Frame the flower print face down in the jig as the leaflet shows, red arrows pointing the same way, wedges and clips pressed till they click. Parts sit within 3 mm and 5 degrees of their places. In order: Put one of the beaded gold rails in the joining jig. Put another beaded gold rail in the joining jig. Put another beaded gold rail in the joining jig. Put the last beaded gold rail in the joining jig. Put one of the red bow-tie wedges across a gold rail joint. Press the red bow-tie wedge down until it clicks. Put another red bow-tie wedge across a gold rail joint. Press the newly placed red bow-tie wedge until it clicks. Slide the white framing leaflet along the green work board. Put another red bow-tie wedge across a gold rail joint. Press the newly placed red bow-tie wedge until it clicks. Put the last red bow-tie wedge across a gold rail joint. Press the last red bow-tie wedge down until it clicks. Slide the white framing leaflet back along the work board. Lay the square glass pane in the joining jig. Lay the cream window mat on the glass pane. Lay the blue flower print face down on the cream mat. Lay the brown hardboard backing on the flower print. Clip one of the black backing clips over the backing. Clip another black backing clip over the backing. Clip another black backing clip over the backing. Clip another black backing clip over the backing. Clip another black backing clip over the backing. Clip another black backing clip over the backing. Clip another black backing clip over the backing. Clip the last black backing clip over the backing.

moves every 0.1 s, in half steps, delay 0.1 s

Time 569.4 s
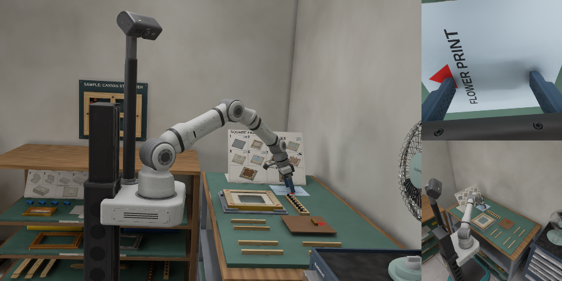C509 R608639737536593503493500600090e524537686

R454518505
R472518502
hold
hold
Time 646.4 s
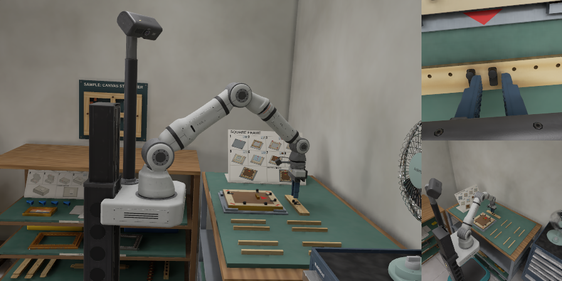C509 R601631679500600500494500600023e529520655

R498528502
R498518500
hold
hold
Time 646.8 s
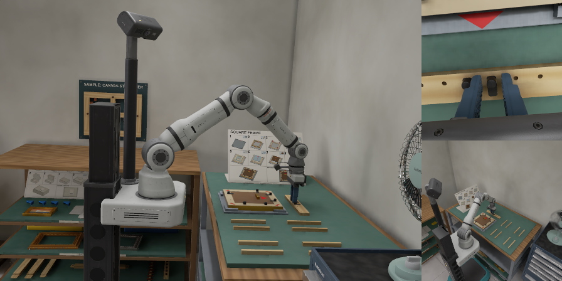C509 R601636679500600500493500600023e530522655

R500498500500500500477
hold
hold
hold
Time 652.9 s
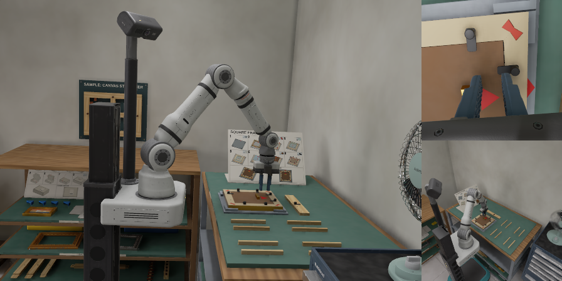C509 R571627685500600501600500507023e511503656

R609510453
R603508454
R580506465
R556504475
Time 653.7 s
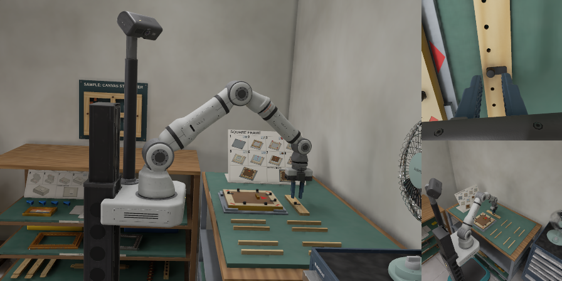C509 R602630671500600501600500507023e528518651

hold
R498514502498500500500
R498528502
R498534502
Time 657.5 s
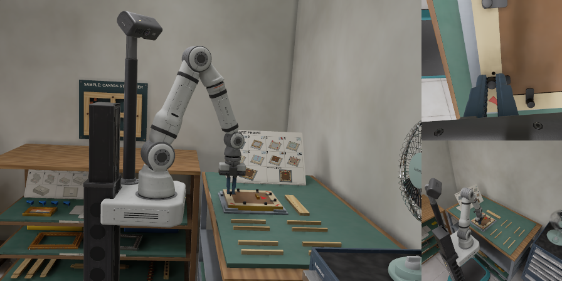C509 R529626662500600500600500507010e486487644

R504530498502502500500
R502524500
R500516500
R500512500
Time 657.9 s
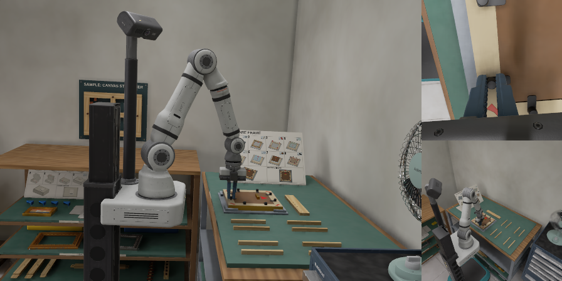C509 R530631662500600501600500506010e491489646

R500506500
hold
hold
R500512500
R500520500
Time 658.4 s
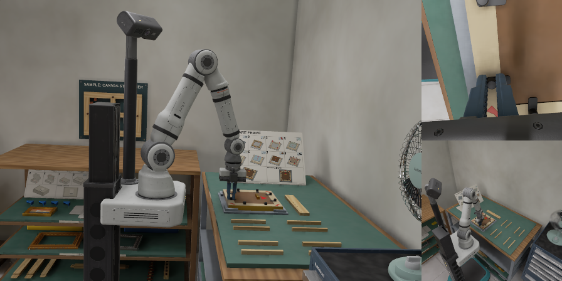C509 R530632662500600501600500506010e492489646

R500526500
R500532500
R500532502
hold
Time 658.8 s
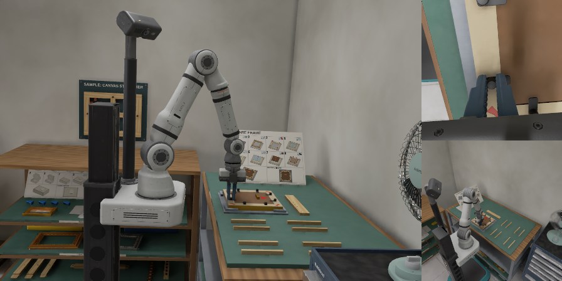C509 R530632662501600501600499506010e493490646

hold
R500524502
R500518502
R500510502
R500504502500500502513
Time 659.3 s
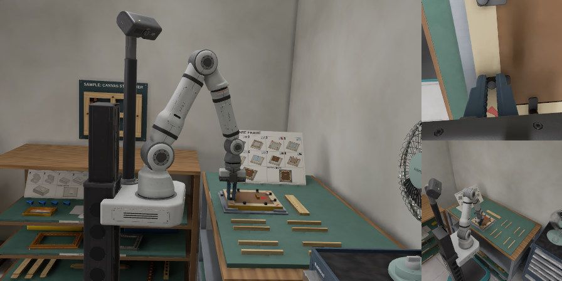C509 R530632662500600501600499506010e492490646

R500502502
hold
hold
R502500500
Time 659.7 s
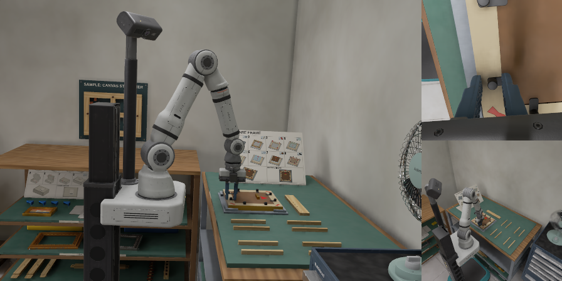C509 R529632662500600500600500506023e492490646

R502484500
R504464504500500500540
R513440519500500498540
R526424536500498500540
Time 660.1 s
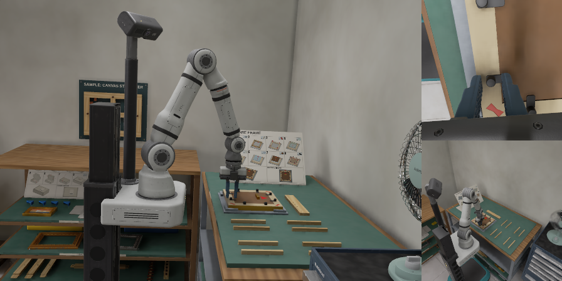C509 R530629662500600501600500506023e489488645

R539418555500500500540
R544418563500500500540
R546418567500500500540
R548418569500500500540
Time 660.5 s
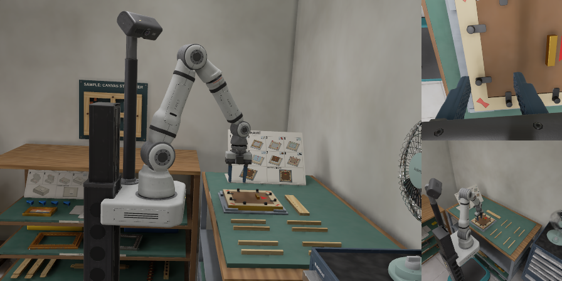C509 R537612672500600500600500506056e480485644

R548418569500500500540
R548420569500500500536
R546422565
R542428561
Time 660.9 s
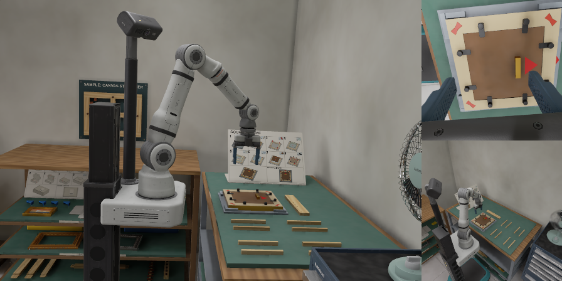C509 R546595687500600500600500506092e480485646

R533444548
R522462531
R511482515
R504494506
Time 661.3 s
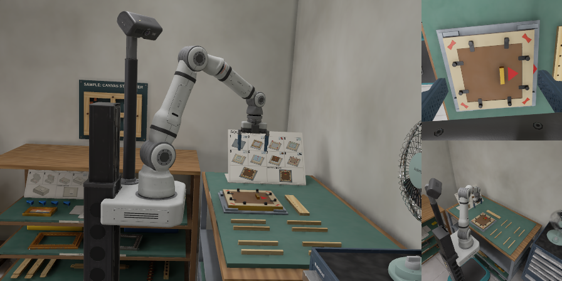C509 R553583697500600500600500506110e482486649

hold
R500500500
hold
hold
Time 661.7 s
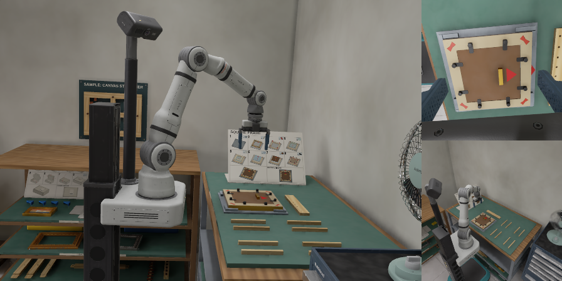C509 R553582698500600500600500506110e482486650

hold
hold
hold
hold
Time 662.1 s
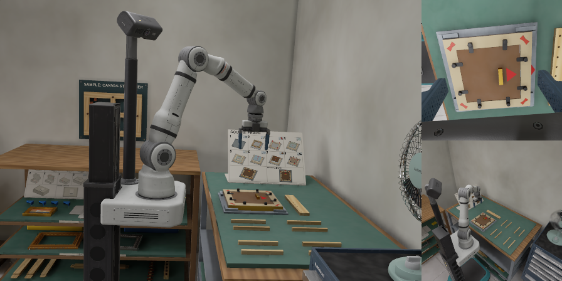C509 R553582698500600500600500506110e482486650

hold
hold
hold
hold
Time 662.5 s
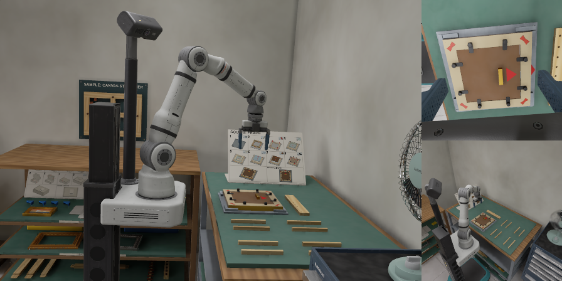C509 R553582697500600500600500506110e482486650

done
